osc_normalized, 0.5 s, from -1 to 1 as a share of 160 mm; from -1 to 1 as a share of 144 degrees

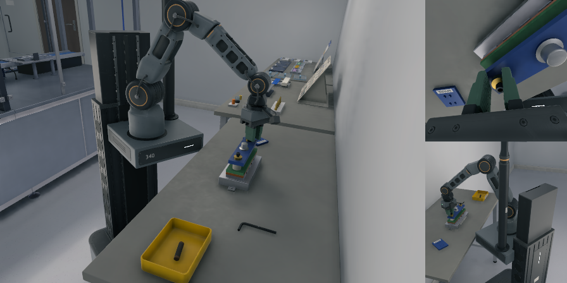R 410 242 115, 1 0 -100, 5 -100 1, 20. Base. Camera 1076 -476 520, -71 57 -41, 60 80 6

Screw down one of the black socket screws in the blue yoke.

[-0.144, -0.075, -0.003, 0.000, 0.000, 0.000, 0.61, 0.000, 0.000, 0.001]
